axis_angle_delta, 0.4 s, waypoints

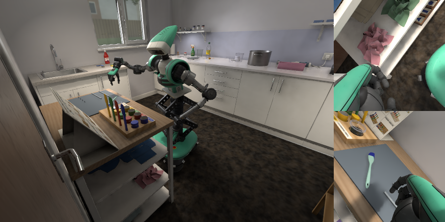R 515 -179 957, 5 5 -100, 77 64 7, 48, tips 15 2 124, 16 87 122, 6 43 74, -10 40 66, -22 39 59. L 172 334 515, -43 0 -90, -90 0 43, 12, tips 17 -28 107, 18 -67 108, 6 -43 74, -10 -40 66, -22 -39 59. Base. Camera 669 1226 1347, -38 -80 -46, -90 44 -3

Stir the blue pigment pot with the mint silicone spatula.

right position: 1.3 4.9 -2.0; rotation: 0.20 0.07 -0.98 23.9; gripper: 2.4; thumb: 0.1 1.8 -1.8; index: 0.1 -1.8 -1.5; middle: 0.0 0.0 0.0; ring: 0.0 0.0 0.0; little: 0.1 0.0 0.0
left position: -0.1 0.0 0.0; rotation: -0.49 -0.74 0.46 0.3; thumb: 0.1 0.1 0.0; index: -0.1 0.0 0.0; middle: 0.0 0.0 0.0; ring: 0.0 0.1 0.0; little: 0.0 0.0 0.0
base: 0.0 0.0 -0.1
